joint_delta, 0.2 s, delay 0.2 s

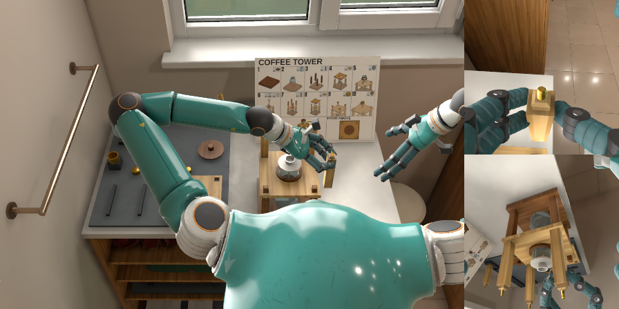R joints 61 86 -21 131 -61 76 79, 328 -171 1134, 14 53 -84, -97 24 -1, 126, tips 0 -75 146, 12 74 147, -12 74 147. L joints 102 67 -81 134 -85 29 -82, 329 -35 1093, 9 -78 -62, -99 -11 -1, 15, tips 0 16 145, 12 -17 146, -12 -17 146. Torso joints 485. Base. Camera -471 95 1971, 67 10 -74, 11 -99 -4

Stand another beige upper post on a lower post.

R499500499500500500500500 L498509498506497499503485t500469482i500525488m500525488
